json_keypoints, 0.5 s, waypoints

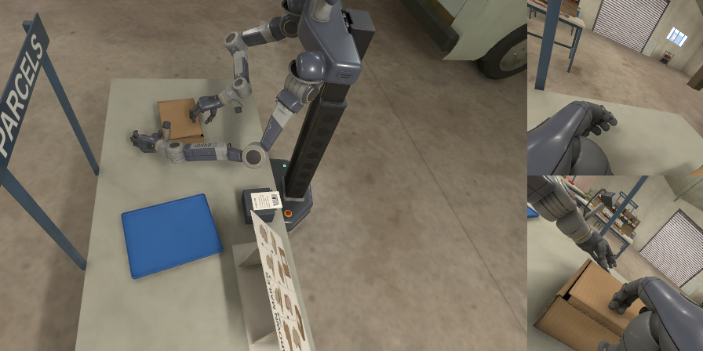R 449 82 94, 35 9 -93, 90 25 36, 45, tips 15 17 124, 24 76 125, 6 77 125, -10 40 66, -21 39 59. L 663 159 69, 17 -87 -47, -98 -19 0, 82, tips 16 3 124, 21 -94 125, 4 -94 125, -13 -95 122, -27 -95 107. Base. Camera 344 1101 1117, -13 -58 -80, -99 2 15
{"right": {"points": [407.2, 70.9, 205.8, 420.4, 74.0, 82.3, 478.4, 90.0, 105.8], "thumb": [15.1, 17.1, 124.4], "index": [23.7, 75.8, 125.2], "middle": [6.5, 77.4, 125.0], "ring": [-10.1, 40.0, 66.0], "little": [-20.9, 39.3, 59.3]}, "left": {"points": [642.9, 262.6, 125.7, 612.9, 148.9, 69.2, 713.2, 168.2, 69.7], "thumb": [16.5, 2.9, 123.7], "index": [21.3, -94.4, 125.4], "middle": [4.1, -94.3, 125.1], "ring": [-12.7, -94.6, 121.6], "little": [-27.4, -95.4, 106.8]}, "base": [0.0, 0.0, 0.000]}

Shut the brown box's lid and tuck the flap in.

{"right": {"points": [423.2, 75.2, 200.6, 417.8, 73.9, 76.7, 477.1, 90.1, 89.9], "thumb": [15.2, 17.1, 124.4], "index": [23.6, 76.7, 125.2], "middle": [5.5, 74.0, 125.2], "ring": [-10.2, 40.1, 65.5], "little": [-21.5, 39.5, 58.8]}, "left": {"points": [643.0, 263.2, 125.5, 614.2, 149.6, 69.1, 712.8, 168.7, 69.6], "thumb": [15.4, 1.4, 124.7], "index": [21.3, -94.5, 125.3], "middle": [4.1, -94.7, 125.0], "ring": [-12.7, -94.8, 121.6], "little": [-27.4, -95.6, 106.9]}}
